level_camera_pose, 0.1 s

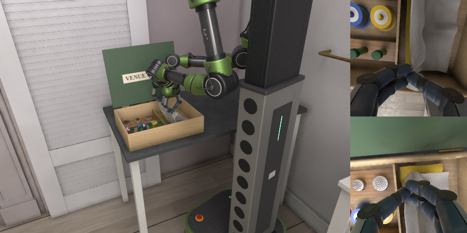R -107 587 1336, -9 97 21, 91 -1 41, 0, tips 0 -5 145, 12 4 146, -12 4 147. L -38 578 1173, -2 100 4, 91 0 40, 0, tips 0 5 142, 12 -5 144, -12 -7 145. Base. Camera 715, -2 46 89, 100 4 0
R473647584491597521591499541000t500500500i500500500m500500500 L490644543498600504591500540000t500500500i500500500m500500500 B500500500

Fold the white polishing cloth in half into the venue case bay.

R471651583493597523591497540000t500531479i500477486m500474485 L489649543498600504591500540000t500478486i500518490m500519490
